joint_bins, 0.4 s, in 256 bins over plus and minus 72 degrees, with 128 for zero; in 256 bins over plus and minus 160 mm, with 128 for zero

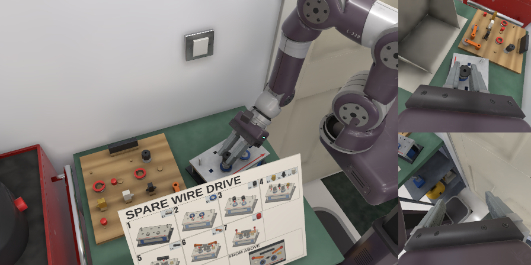R joints 52 7 36 129 60 46 17, 270 -235 188, 32 59 -74, 82 -56 -9, 94. L joints 30 -6 76 108 -103 46 -4, 180 442 128, -20 70 -68, 96 26 -1, 25. Torso joints 825. Base. Camera -293 706 884, 59 -23 -77, -36 -93 0

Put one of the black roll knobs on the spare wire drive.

128 128 128 128 128 128 128 255 128 131 129 126 126 128 131 0 128 128 128 128
